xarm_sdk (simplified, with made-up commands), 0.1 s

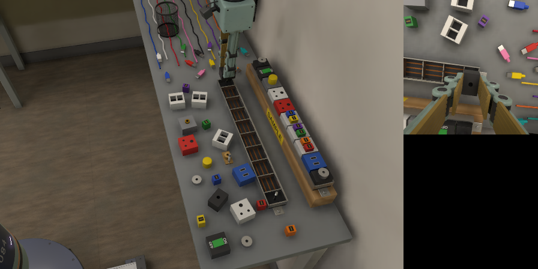R 824 336 88, 0 0 -100, 0 100 0, 29. Base. Camera 532 -459 817, 16 60 -78, 97 -25 1
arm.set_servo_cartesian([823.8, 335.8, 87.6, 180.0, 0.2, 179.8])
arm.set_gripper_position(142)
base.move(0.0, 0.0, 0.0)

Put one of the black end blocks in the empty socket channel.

arm.set_servo_cartesian([823.8, 335.8, 76.6, 180.0, 0.1, 179.8])
arm.set_gripper_position(97)
base.move(0.2, 0.0, 0.0)
